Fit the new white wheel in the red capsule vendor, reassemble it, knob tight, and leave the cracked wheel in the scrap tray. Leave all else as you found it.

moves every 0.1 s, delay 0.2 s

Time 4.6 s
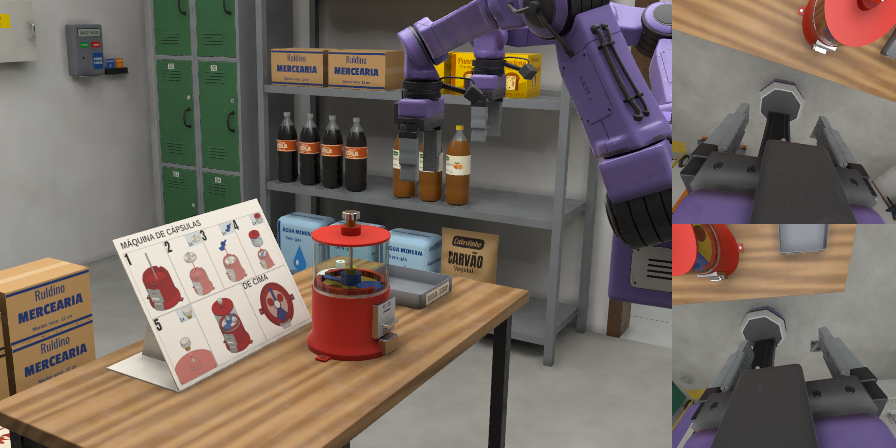C514 R577563675500600500546500589094e661508666 L535568597500600500546500589094e573495524

hold
B500500495
B500500484
B500500467
R502500501 B500500452
R503500502 L502500502 B500500439
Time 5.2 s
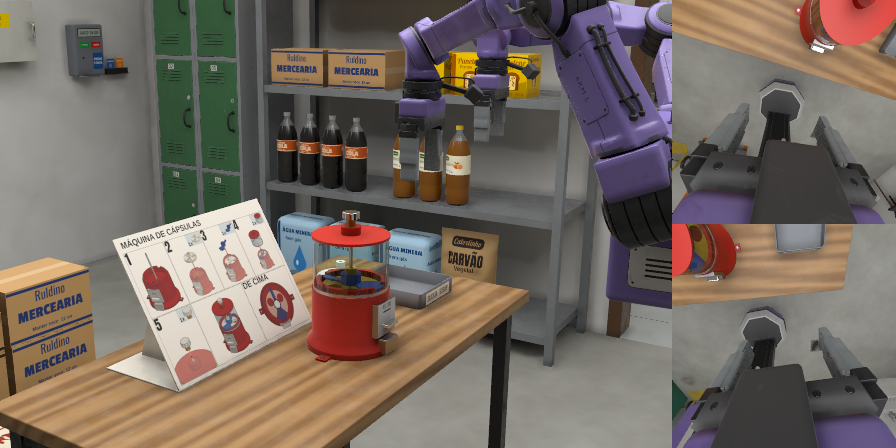C514 R580563676500600500548500588094e663508666 L536568600500600500548500588094e572495525

L502500502 B500500431
B500500427
L501499500 B500500428
B500500432
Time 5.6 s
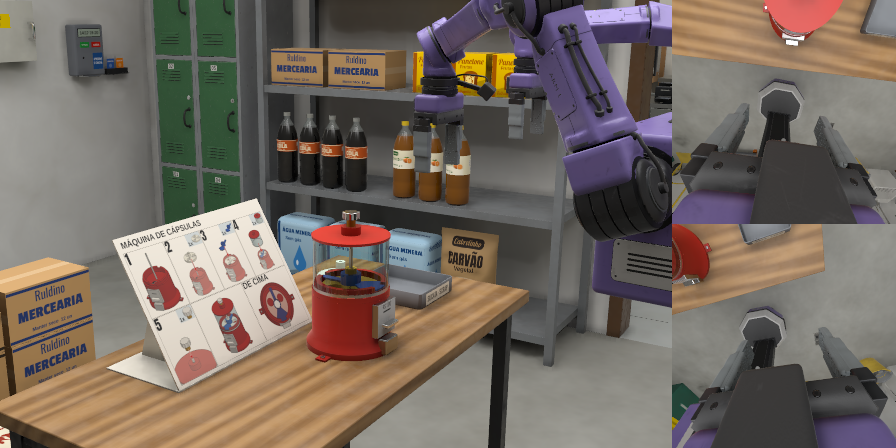C514 R608563687500600500565500576094e687508659 L549568622500600500565500576094e568495542

B500500440
B500500452
B500500467
L498500499 B500500483
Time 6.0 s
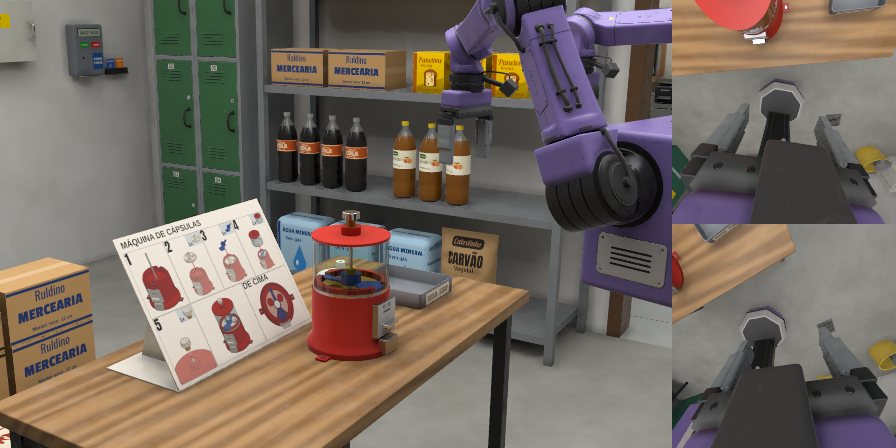C514 R632563691500600500578500563094e705508650 L563568638500600500578500563094e567495556

R497500499 L497501498 B505500500
B516500517
L497501500 B531501534
R494502504 L495502503 B544502547
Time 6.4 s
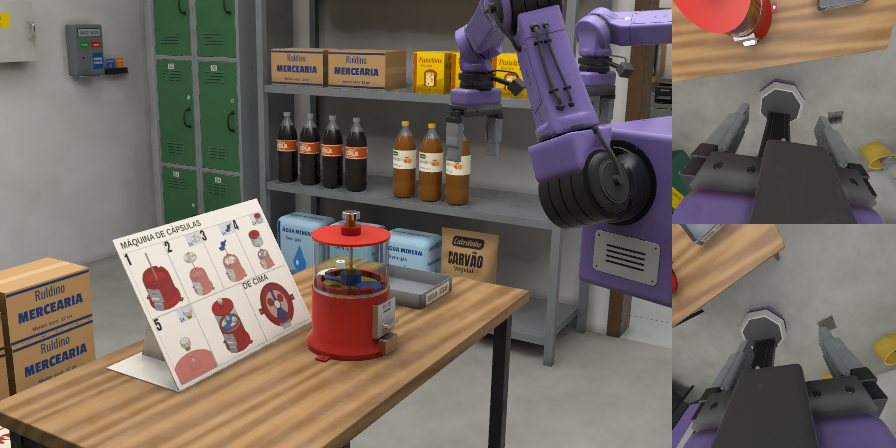C514 R635563692499600500579500561094e708508649 L564567640500600500579500561094e567495558

L493503504 B555503556
B560503561
R497500499 B562503562
B559503560
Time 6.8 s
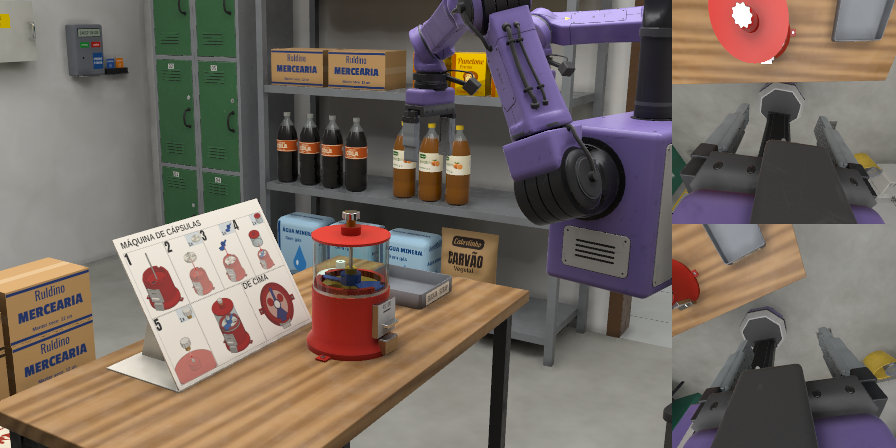C514 R596564706500600500568500573094e674508675 L535568643500600500568500573094e552495562

B552503554
B541502543
B528501527
R505498499 L505498499 B513501511
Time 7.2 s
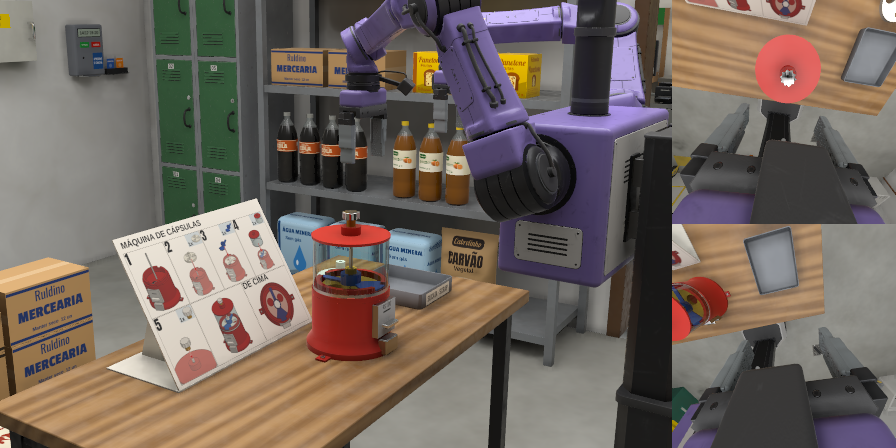C514 R560564712500600500556500583094e646508692 L509568641500600500556500583094e539495563

R507498499
L507497499
hold
hold
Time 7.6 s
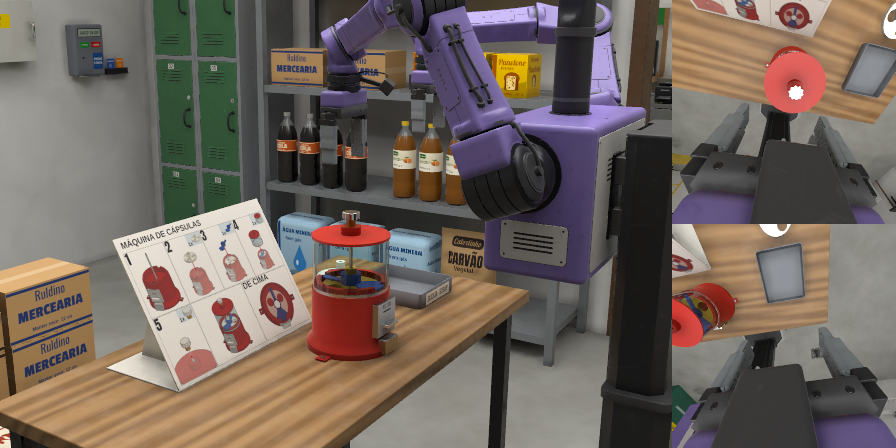C514 R553563713500600500554500584094e635508697 L504568640500600500554500584094e534495564

R496501501
hold
hold
hold
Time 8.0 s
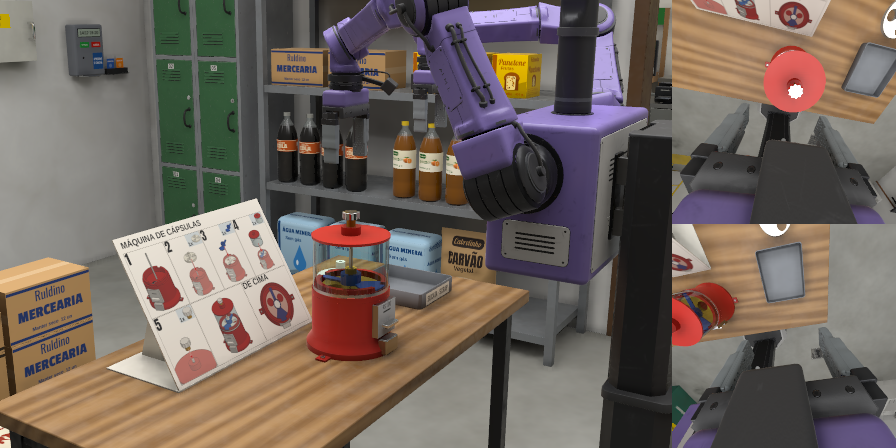C514 R552563714500600500554500584094e635508697 L503568640500600500554500584094e534495564

L503501503500507500468 B500500500
L502505506500514500500
L502508508500520500500
L503509508500521500500
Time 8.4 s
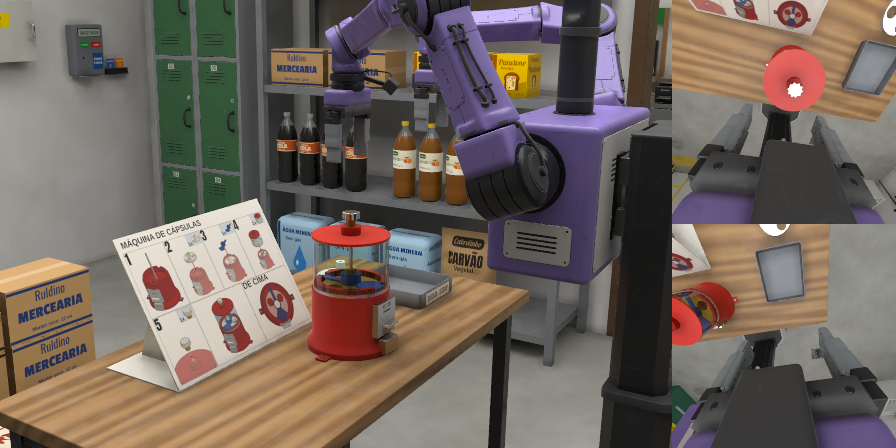C514 R553563713500600500554500584094e635508697 L504568641500600500557500582070e534495564

L504510508500522500500
L504512507500521500500
L503515506500521500500
L502517505500521500500
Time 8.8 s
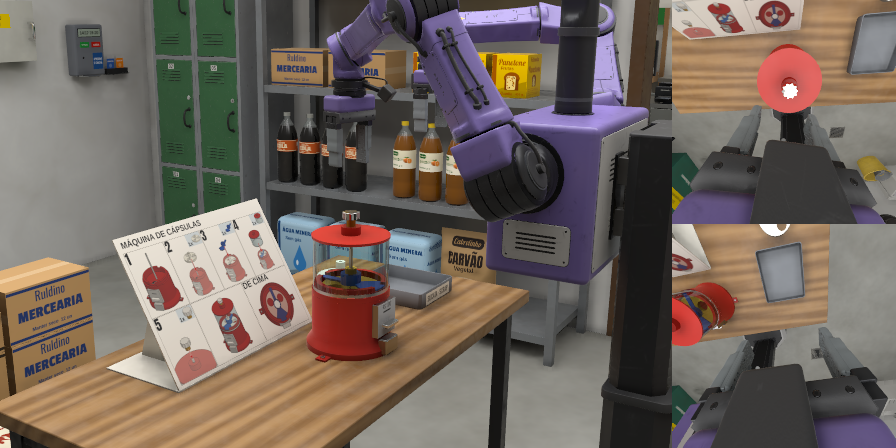C514 R553563713500600500554500584094e635508697 L505571644500600500577500564062e531497566

L502519504501522500500
L502520503501522500500
L502523502500521500500
L502523502500520500500
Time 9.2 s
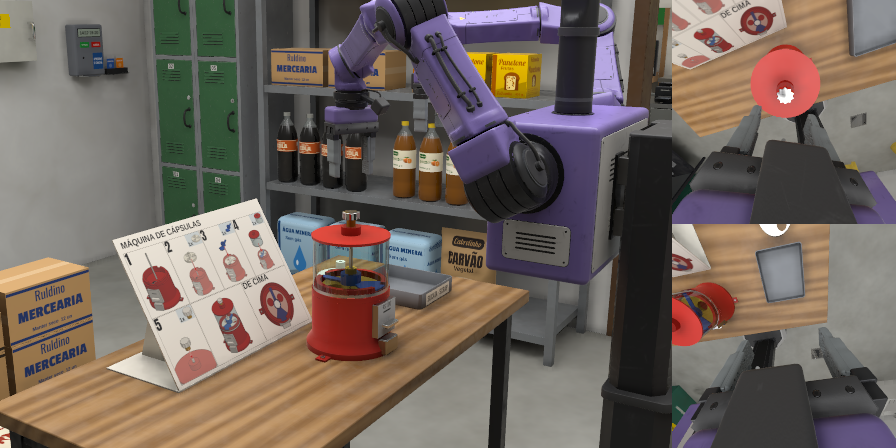C514 R553563713500600500554500584094e635508697 L506579646500600500592500538062e526500567

L501522502500518500500
L500518501500515500500e487509500
L500512500500509500500
hold
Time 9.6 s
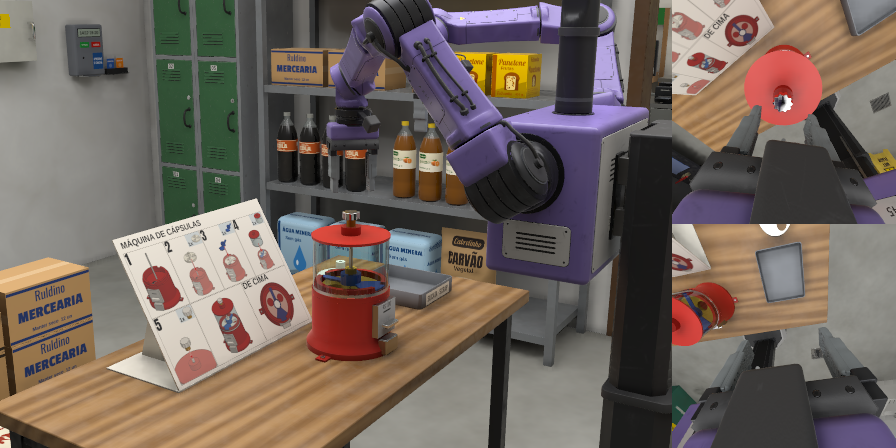C514 R553563713500600500554500584094e635508697 L507586646500600500598500518062e523503568

hold
hold
L500505500500502500500
L499511500500504500500
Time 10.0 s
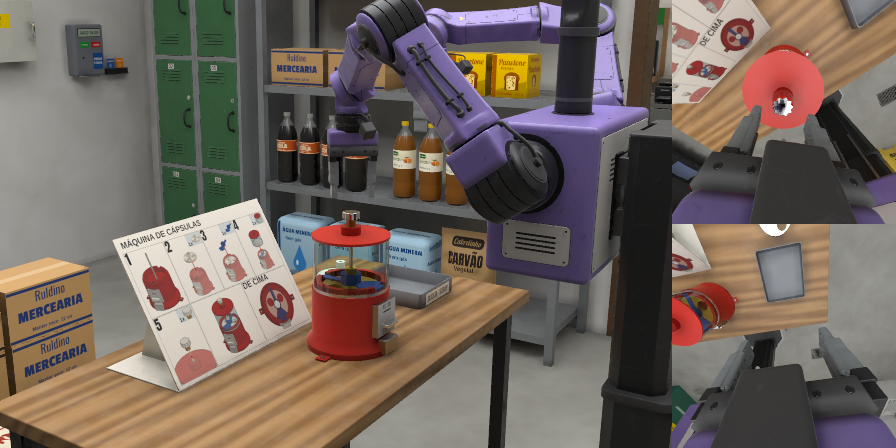C514 R553563713500600500554500584094e635508697 L507588646500600500599500513062e520505568

L499517500500506500500
L499520499501506500500
L500522499
L500521500500502500500
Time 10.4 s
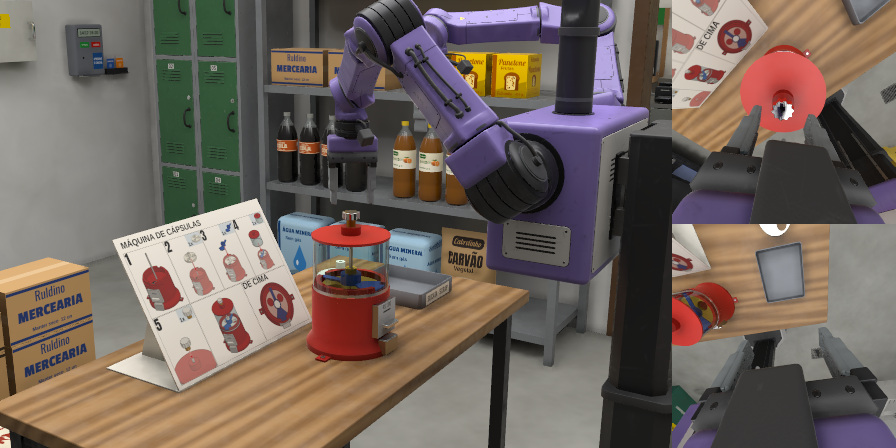C514 R553563713500600500554500584094e635508697 L506593646500600500600500507062e519506569

L500518500
L500514500
L500509500
hold
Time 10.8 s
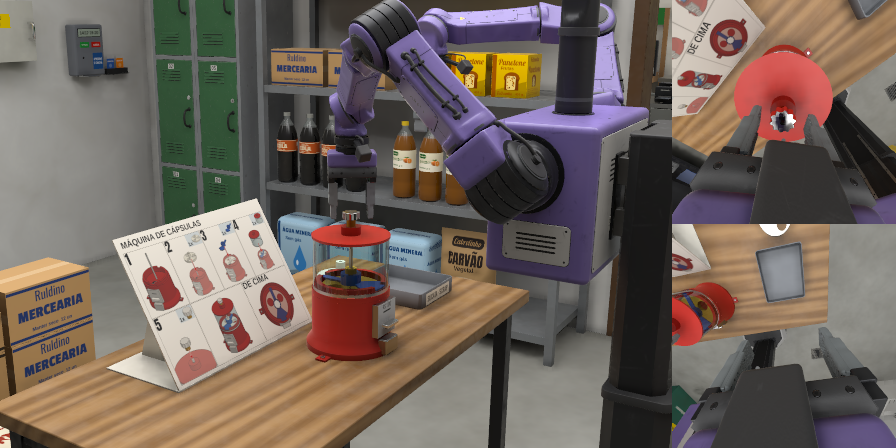C514 R553563713500600500554500584094e635508697 L506599646500600500600500505062e517508571

hold
L500499499501500500460
L500499500500500500460
L500499500500500500460
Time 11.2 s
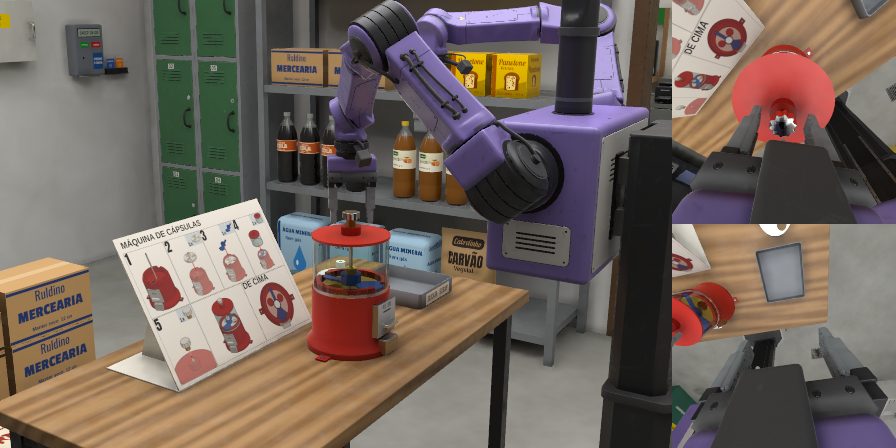C514 R553563713500600500554500584094e635508697 L506601646500600500600500505062e517509572

L501500500500500500466
hold
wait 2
L501500500500493500500
L501500500500485500500
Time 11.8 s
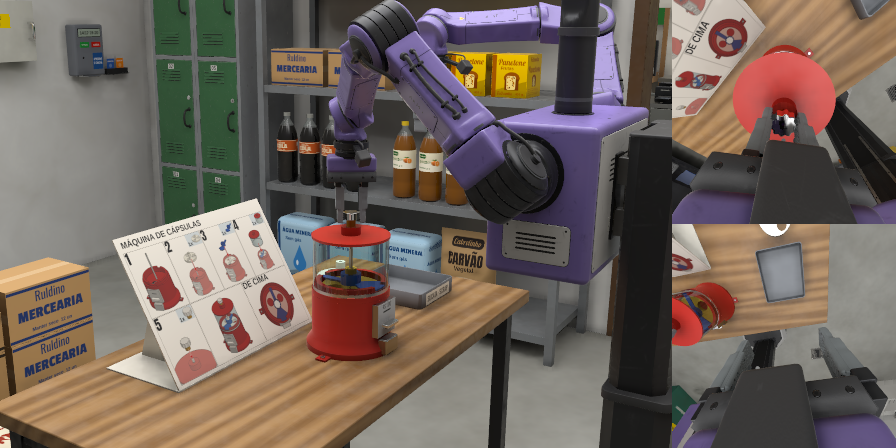C514 R553563713500600500554500584094e635508697 L506601646500600500600500505033e517509571

L501500500500474500500
L501500500500464500500
L501500500500452500500e520491509
L501500500500442500500
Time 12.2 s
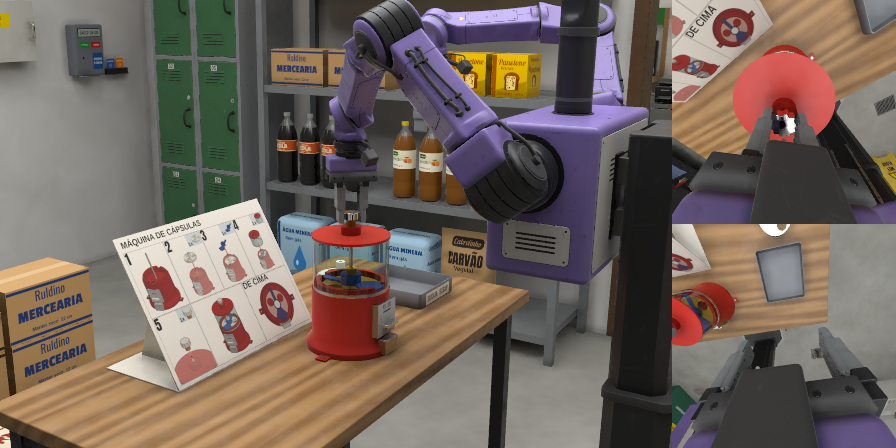C514 R553563713500600500554500584094e635508697 L506601646500600500597500526033e519507572

L501500500500436500500
L501500500500434500500
L500500500500434500500e526494514
L500500500500435500500e516497509
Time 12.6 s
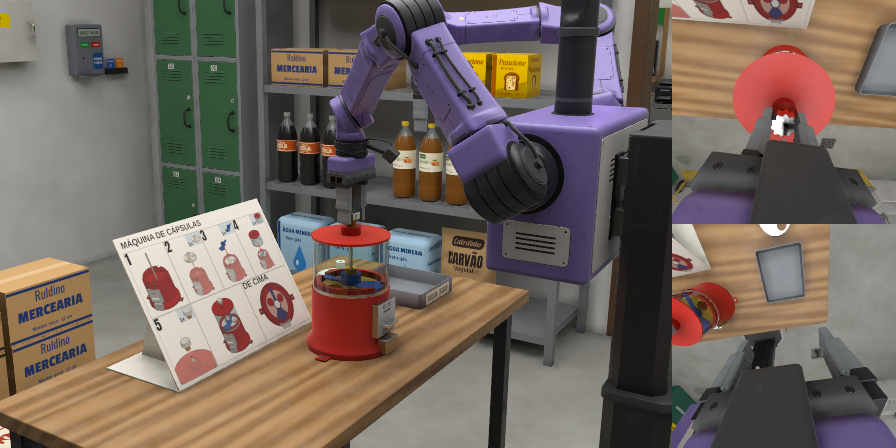C514 R553563713500600500554500584094e635508697 L506601646500600500557500582033e528504576

L500500500500435500500e507499504
L500500500500434500500e502500501
L500500499500434500500e501500500
L500500499500434500500e503500501
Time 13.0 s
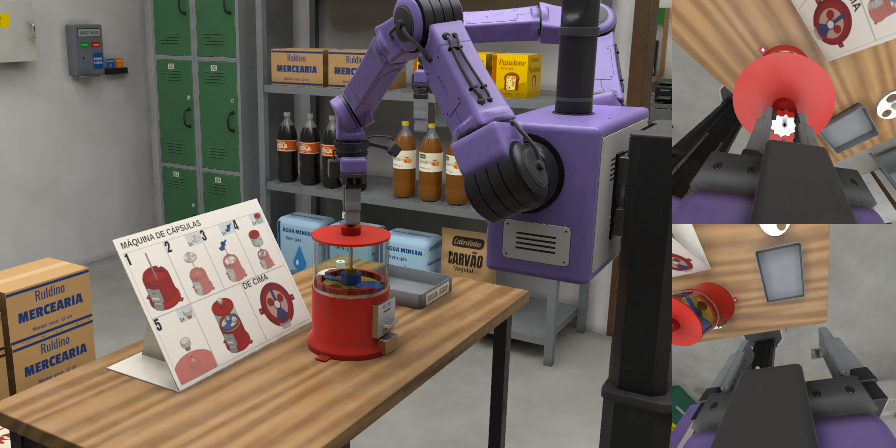C514 R553563713500600500554500584094e635508697 L506600646500600500479500598033e535503580

L501500499500434500500
L501500499500438500500e518499510
L501500499500456500500
hold
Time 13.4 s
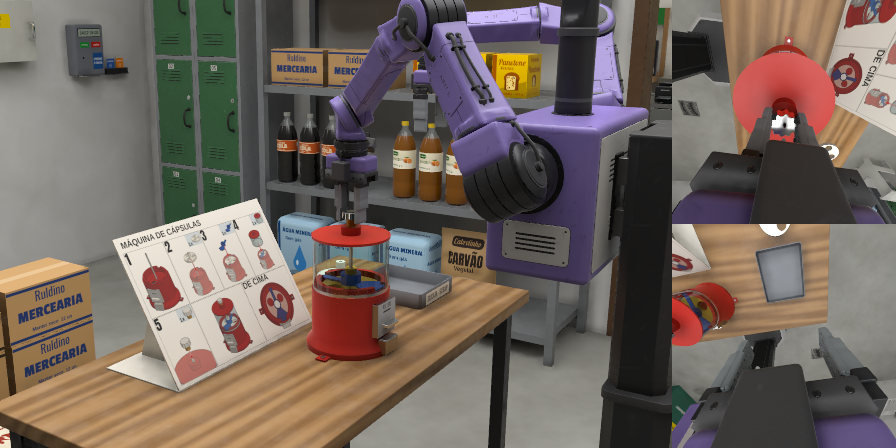C514 R553563714500600500554500584094e635508697 L506600646500600500410500544033e538502582

hold
hold
hold
L501500499500500500514
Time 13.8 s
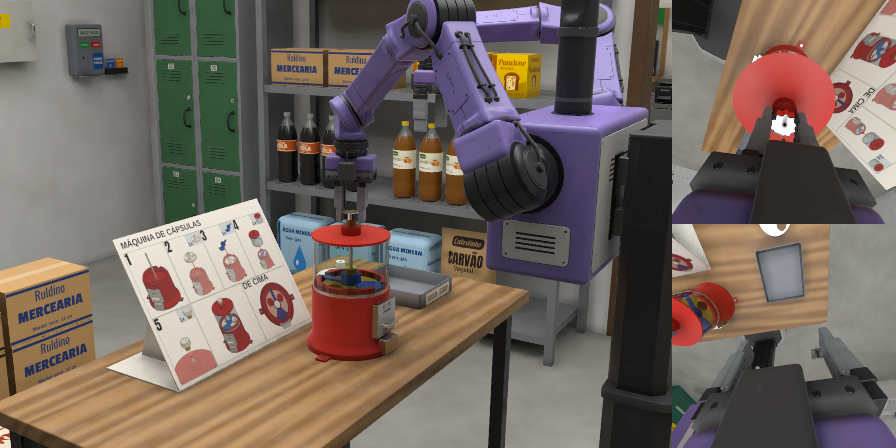C514 R553563714500600500554500584094e635508697 L506600646500600500403500525033e540502583

hold
hold
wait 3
L500500500500512500500
L500500500500533500500
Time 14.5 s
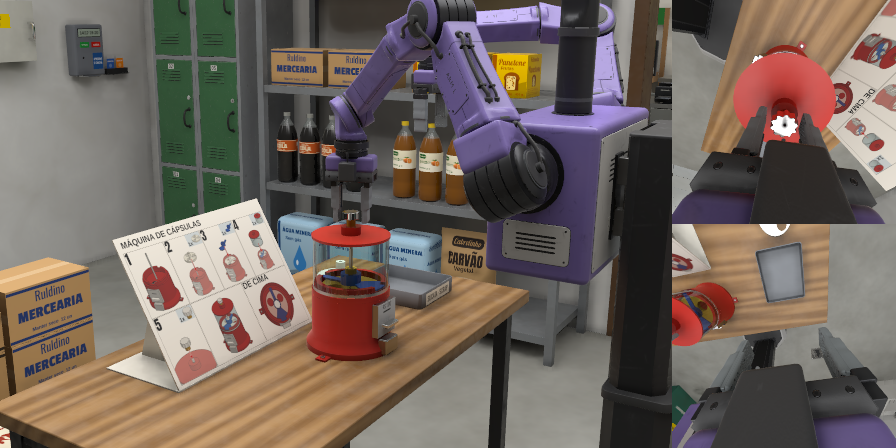C514 R553563713500600500554500584094e635508697 L506601646500600500403500525047e540502583

L500500500500552500500
L499500499500561500500
L499500499500563500500e470505485
L500500500500564500500
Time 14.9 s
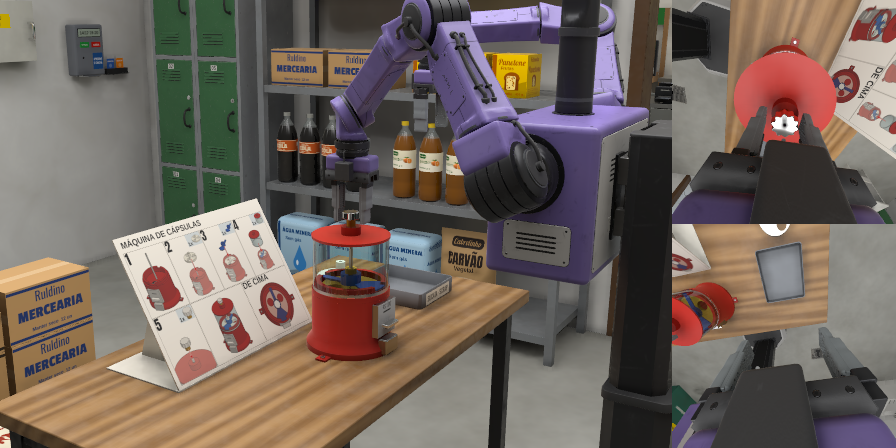C514 R553563713500600500554500584094e635508697 L506600646500600500422500563047e535503580

L500500500500564500500
L500500500500563500500e471511486
L500499500500563500500
L500500500500563500500
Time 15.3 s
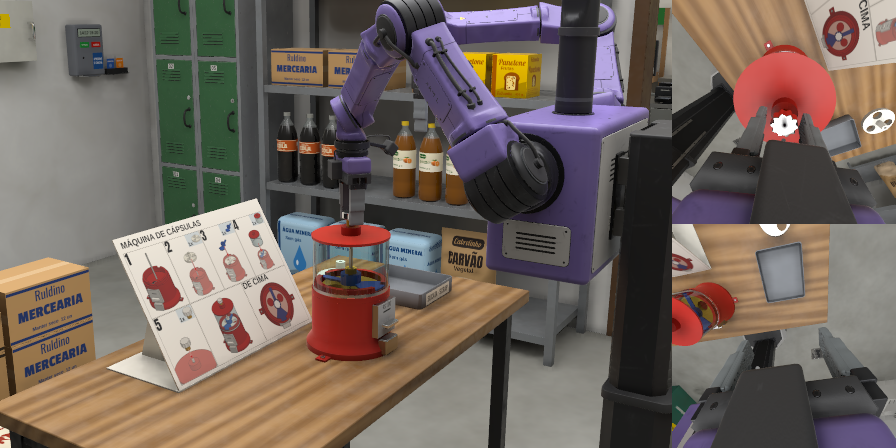C514 R553563713500600500554500584094e635508697 L506601646500600500490500599047e524505574

L500500500500563500500e472516487
L500500500500563500500
L500500500500563500500
L500500500500563500500e476521490
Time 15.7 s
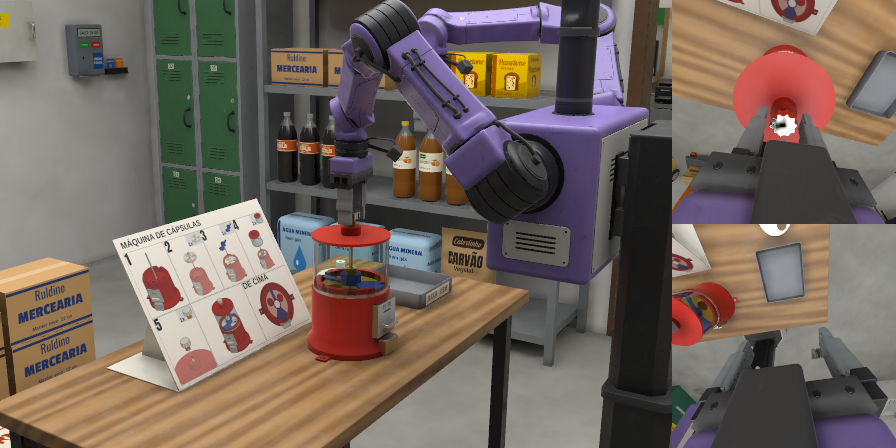C514 R553563713500600500554500584094e635508697 L506600646500600500555500584047e517509571

L500500500500563500500
L500500500500563500500
L500500500500564500500e480523493
L500500500500564500500
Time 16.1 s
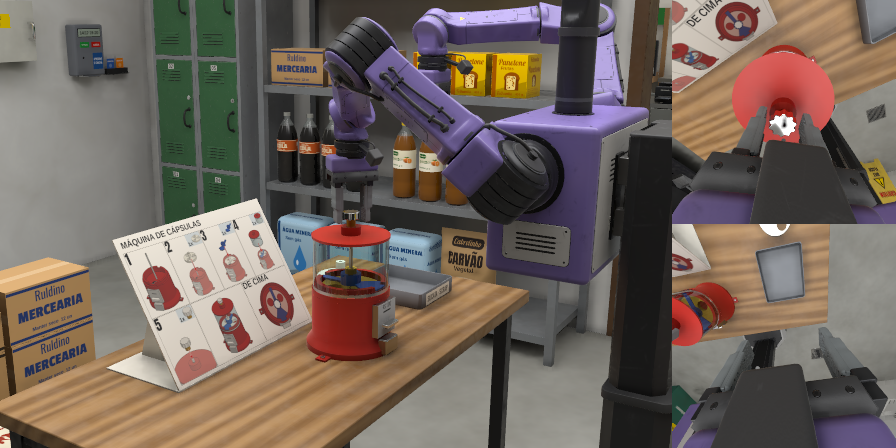C514 R553563713500600500554500584094e635508697 L506600646500600500599500511047e506518567

L500500500500563500500e482525494
L500500500500563500500
L500500500500563500500
L500500499500563500500e487524496
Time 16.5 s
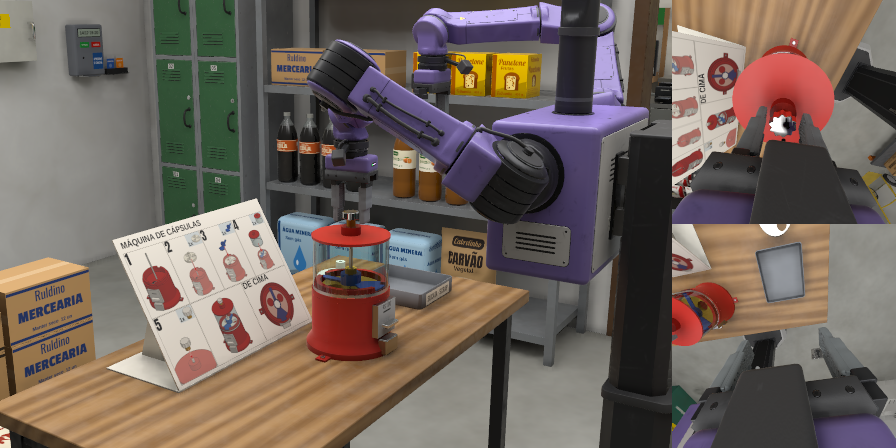C514 R553563713500600500554500584094e635508697 L506600646500600500583500445047e501524565

L500501499500563500500
L500501499500563500500
L500500500501564500500e491524498
L500500500501564500500
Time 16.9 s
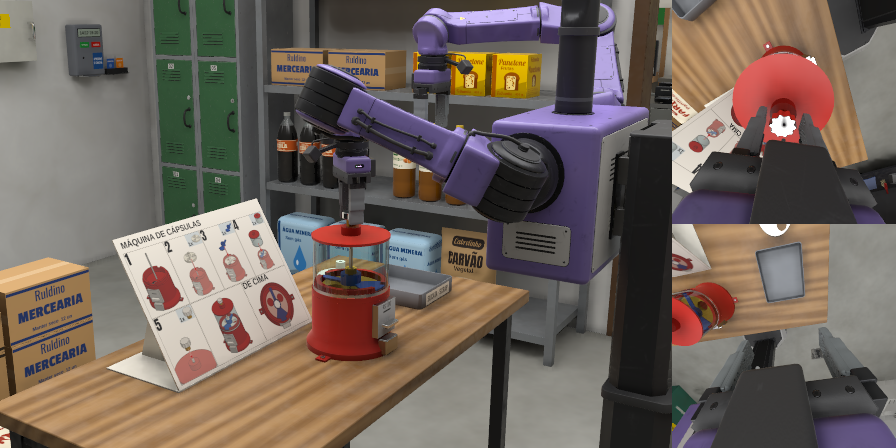C514 R553563713500600500554500584094e635508697 L506600646501600500511500401047e495535564

L500500500500564500500e492527499
L500500500500563500500
L500500500500563500500
L500500500500563500500e496523501
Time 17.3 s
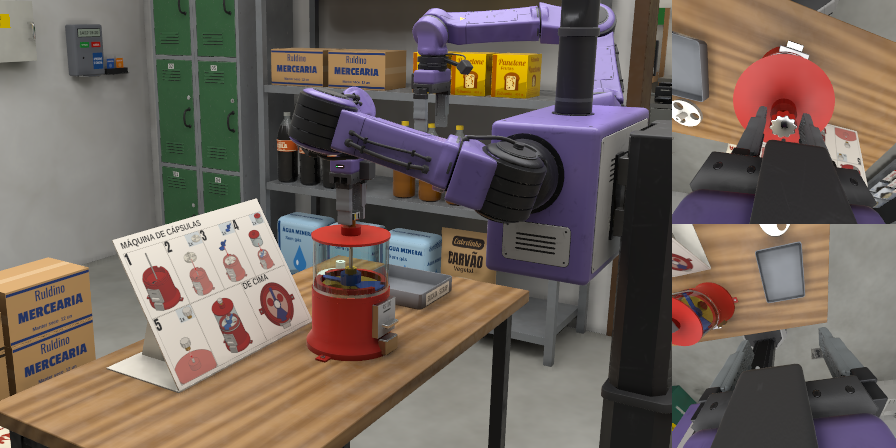C514 R553563713500600500554500584094e635508697 L506600646500600500437500422047e493543563

L500500500500563500500
L500501500500563500500
L500500500500552500500e498520501
L500500500500531500500
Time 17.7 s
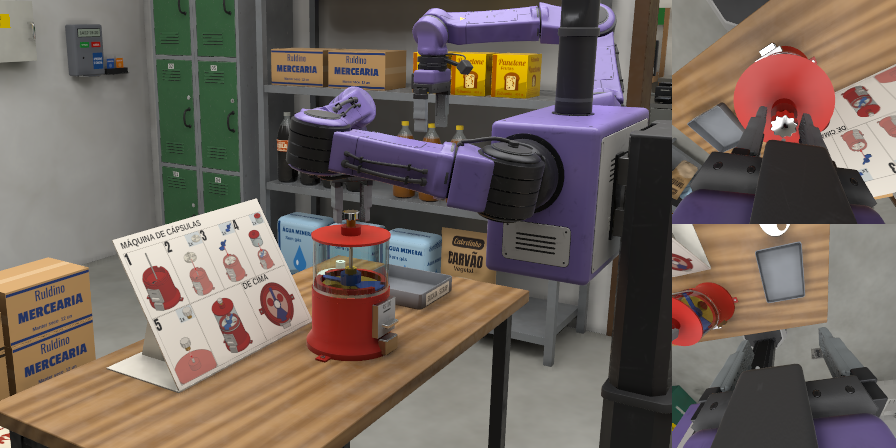C514 R553563713500600500554500584094e635508697 L506600646500600500402500480047e492549564

L500500500
hold
L501500500500500500460
L501500500500500500460
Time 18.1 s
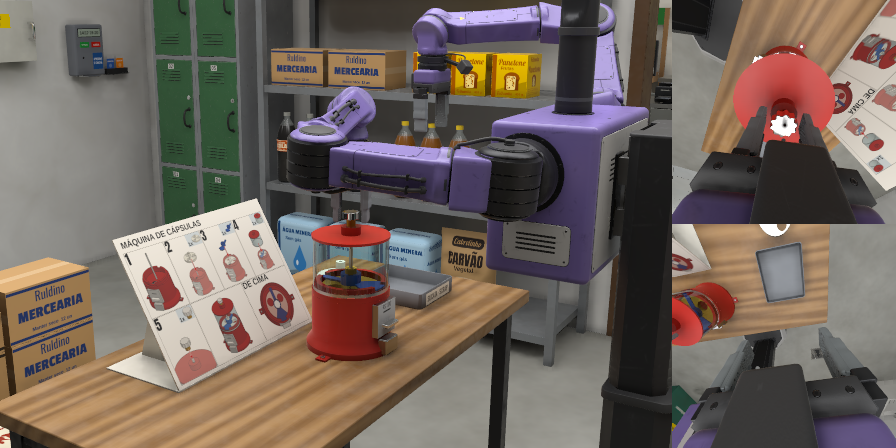C514 R553563713500600500554500584094e635508697 L506600646500600500403500526047e491555564

L500500500500500500461
hold
hold
hold
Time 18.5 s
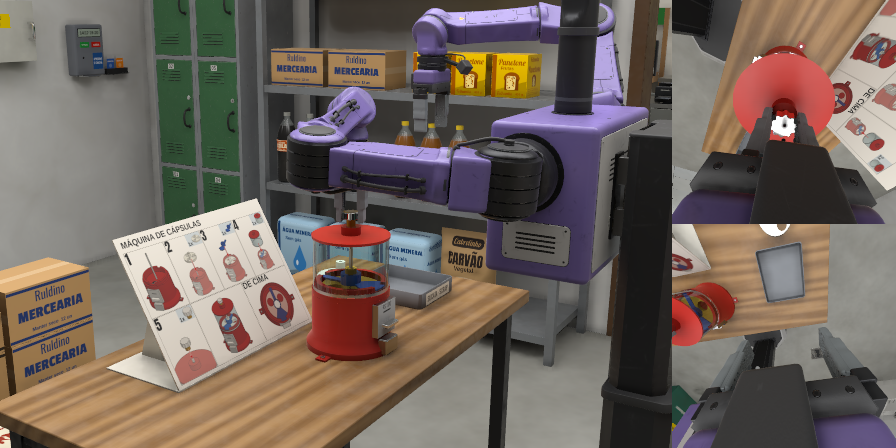C514 R553563713500600500554500584094e635508697 L506600646500600499403500526033e491555564

L501500499500478500500
L501500500500456500500
L501500500500440500500e502478497
L501500500500437500500
L501500500500436500500e503480497
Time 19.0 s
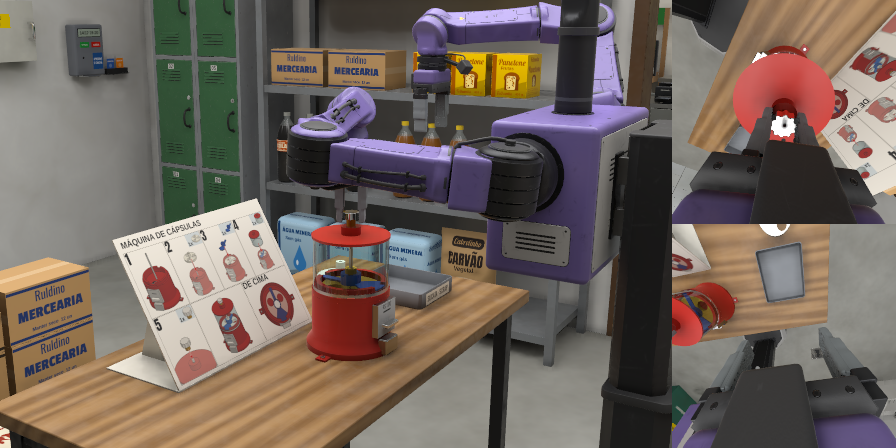C514 R553563713500600500554500584094e635508697 L506600646500600499400500504033e491552564

L501500500500436500500
L501500500500436500500
L501500500500437500500e506478499
L501500500500437500500
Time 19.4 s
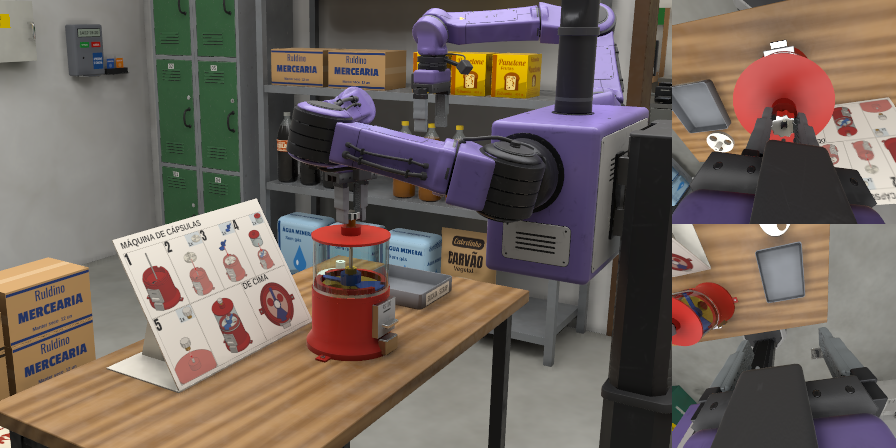C514 R553563713500600500554500584094e635508697 L506600646500600500426500433033e493544564

L501500500500436500500
L501500500500436500500e509477501
L501500499500436500500
L501500499500437500500
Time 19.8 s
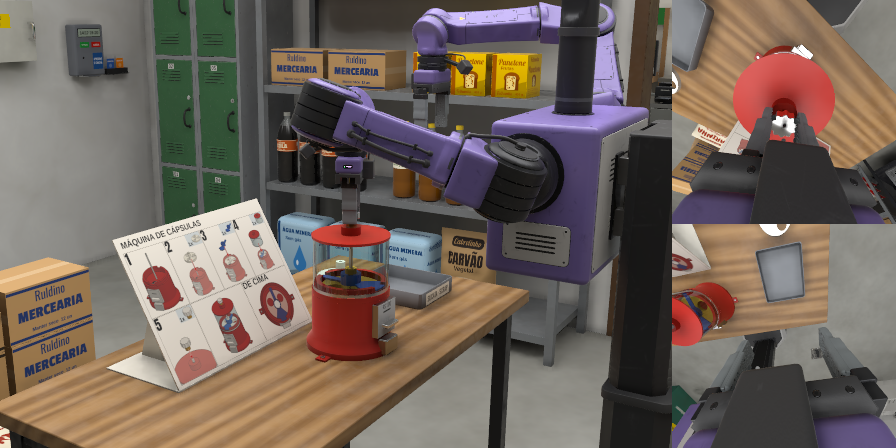C514 R553563713500600500554500584094e635508697 L506600646501600500495500400033e495535564

L501500499500437500500e513477503
L501500499500437500500
L501500499500436500500e515478505
L501500499500436500500
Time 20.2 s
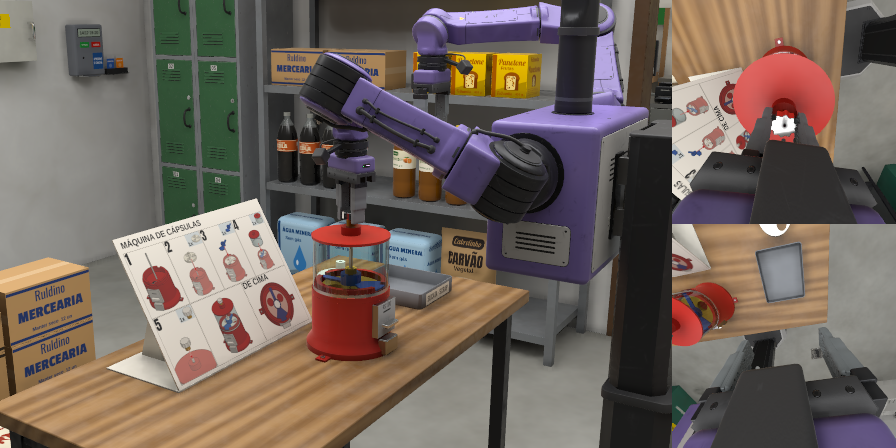C514 R553563713500600500554500584094e635508697 L506600646500600500567500426033e499527564

L501500499500436500500e518478507
L501500499499437500500
L501500499499437500500
L501500499499437500500e523480510
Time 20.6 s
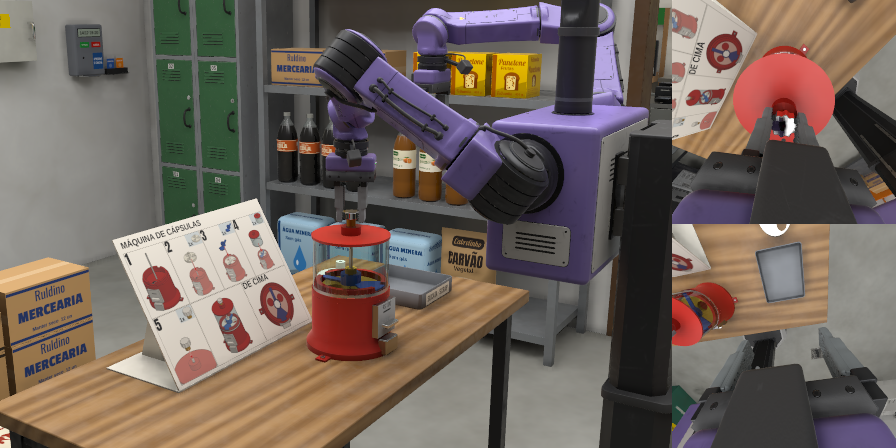C514 R553563713500600500554500584094e635508697 L506600646500600501600500496033e505519566

L501500499499436500500
L501500499500437500500
L501500499500437500500e526484512
L501500499500437500500
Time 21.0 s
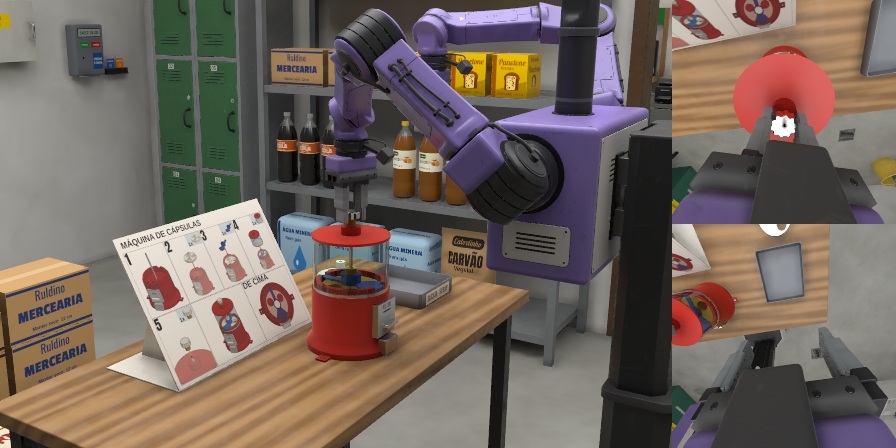C514 R553563713500600500554500584094e635508697 L506600646500600501574500568033e513511569

L501500499500436500500
L501500499500436500500e528488515
L501500499500437500500
L501500499500437500500
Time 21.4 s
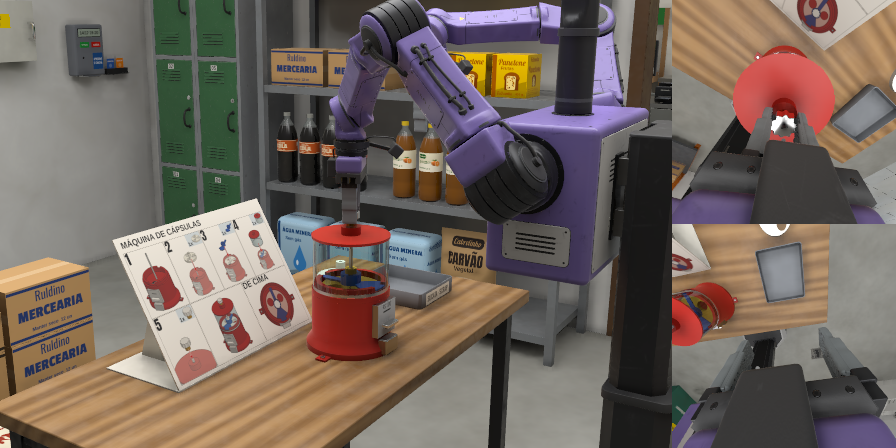C514 R553563713500600500554500584094e635508697 L506600646500600500504500600033e523506574

L501500499500437500500
L501500499500436500500e528497515
L501500500500440500500
L501500500500458500500
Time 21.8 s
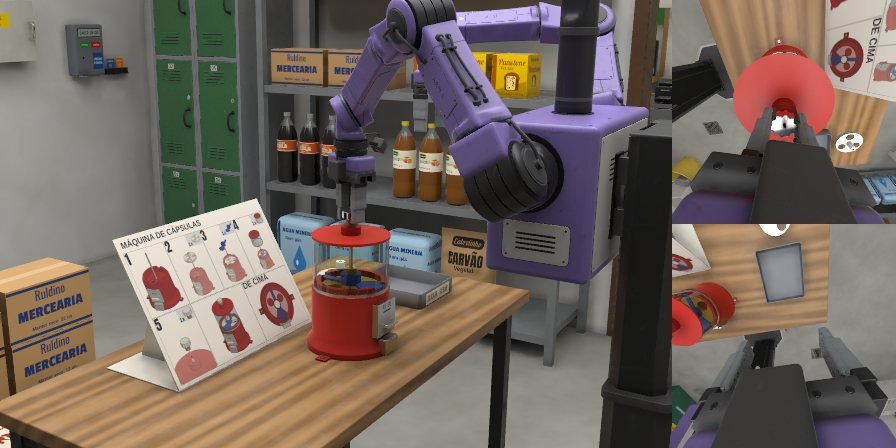C514 R553563713500600500554500584094e635508697 L506600646500600500426500567033e536502580

hold
hold
hold
hold
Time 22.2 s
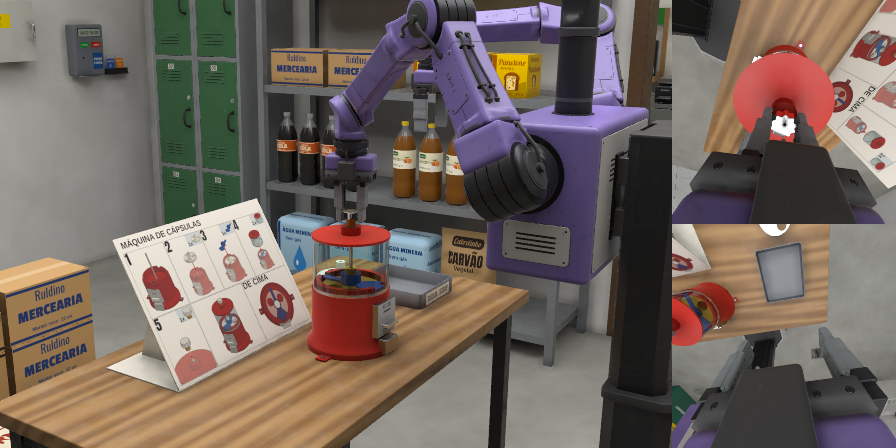C514 R553563713500600500554500584094e635508697 L506600646500600500404500526033e540502582

L501500500499500500514
hold
hold
hold
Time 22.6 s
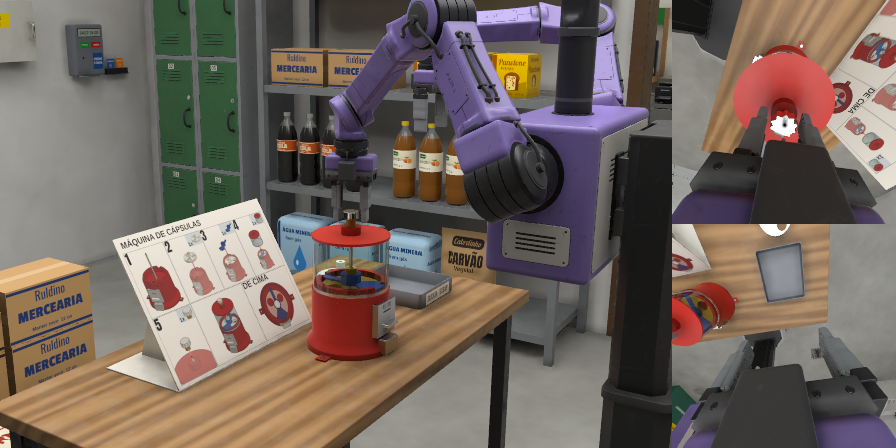C514 R553563713500600500554500584094e635508697 L506600646500600499403500526047e541502583

L500500499500512500500
L500500499500533500500
L500500499500552500500
L500500500500561500500e471503484
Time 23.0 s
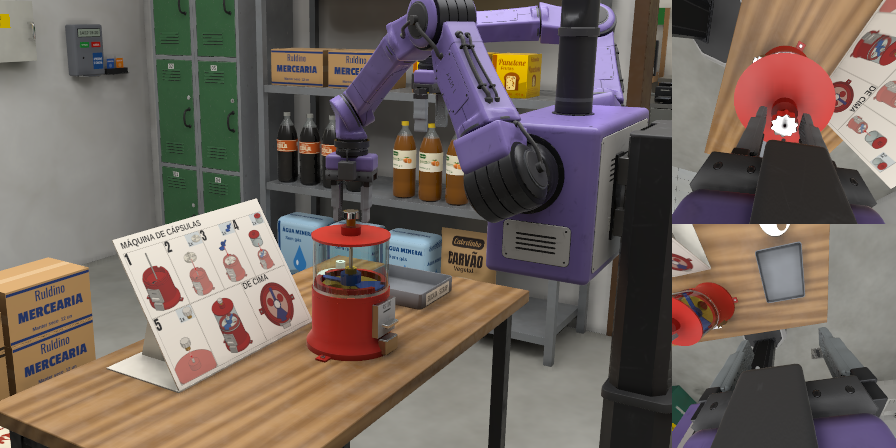C514 R553563713500600500554500584094e635508697 L506600646500600499408500540047e539502582

L499500500500563500500
L499500500500563499500
L500500500500563499500
L500500500500563500500e470510485
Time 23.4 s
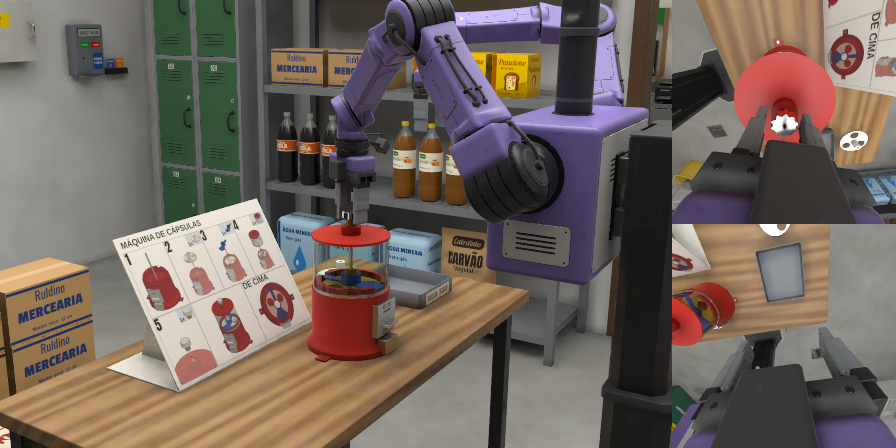C514 R553563713500600500554500584094e635508697 L506600646499600499452500588047e531503578

L500500500500563500500
L500500500500563500500
L500500500500563500500
L500500500500564500500e473518487
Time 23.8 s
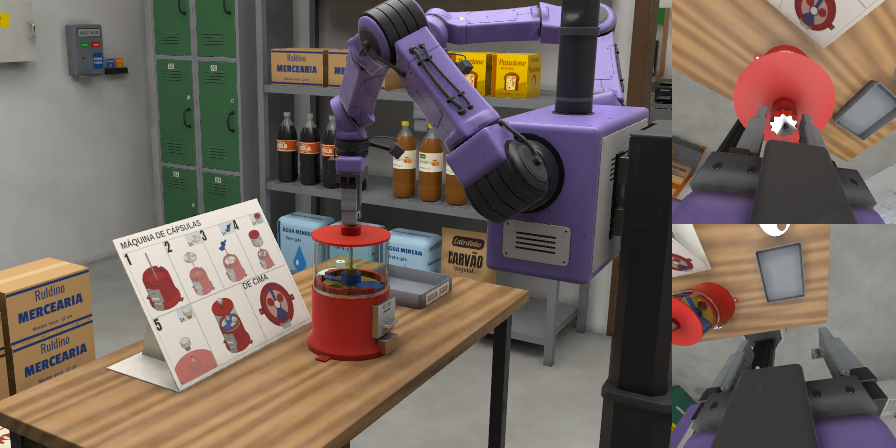C514 R553563713500600500554500584094e635508697 L506600646499600500528500596047e521507573

L500500500500564500500
L500500500500563500500
L500500499500563500500e477522490
L500500499500563500500
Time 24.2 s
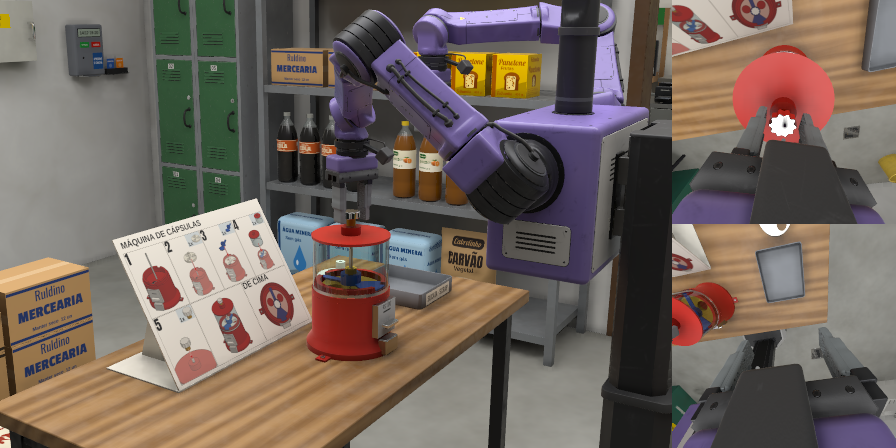C514 R553563713500600500554500584094e635508697 L506600646500600500588500547047e511513569

L500500500500563500500
L500500500500563500500e482524494
L500500500500563500500
L500500500500563500500
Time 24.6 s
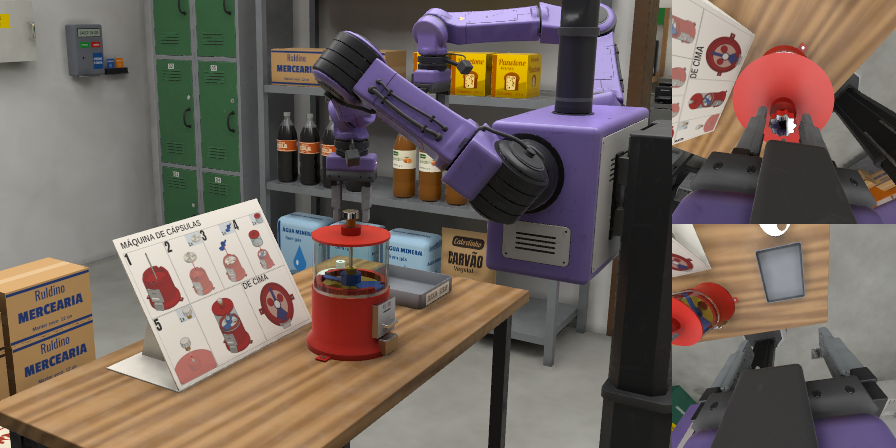C514 R553563713500600500554500584094e635508697 L506600646500600501593500463047e502522565

L500500500500563500500e486524497
L500500500500564500500
L500500500500564500500e488526498
L500500500500563500500
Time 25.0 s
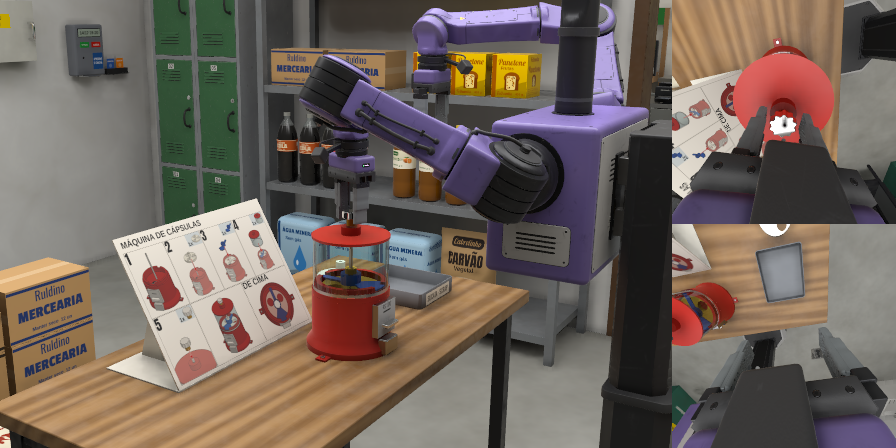C514 R553563713500600500554500584094e635508697 L506600646501600500548500412047e498528564

L500500500500563500500
L500500500500563500500e492524499
L500500500500564500500
L500501499500563500500
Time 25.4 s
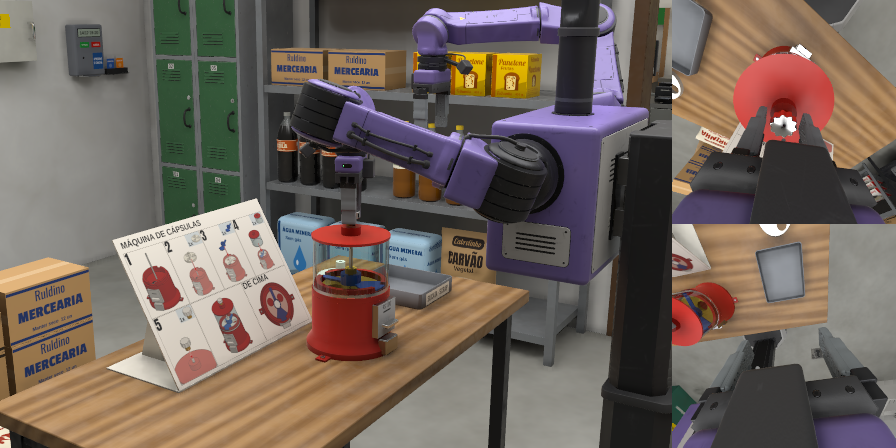C514 R553563713500600500554500584094e635508697 L506600646501600500472500404047e495537563

L500501499500563500500e494525499
L500501500501563500500
L500500500500563500500
L500500500500564500500e498522503
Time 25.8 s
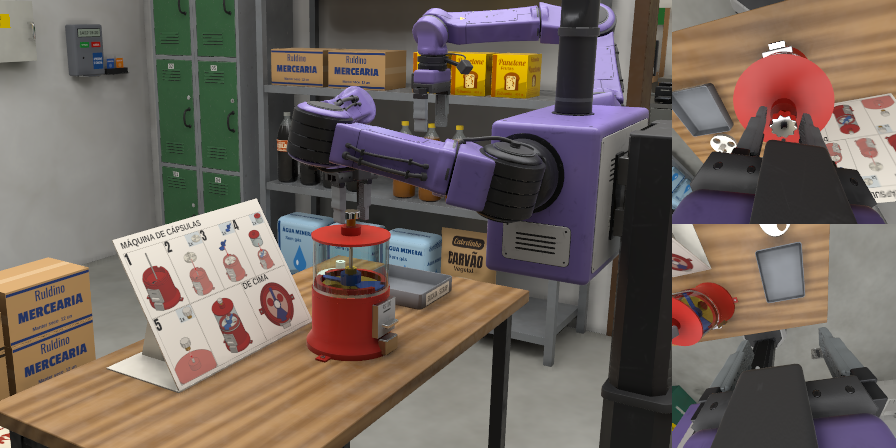C514 R553563713500600500554500584094e635508697 L506600646500600499412500452047e492545564

L500500500500552500500
L500500500500531500500
L500500500
hold
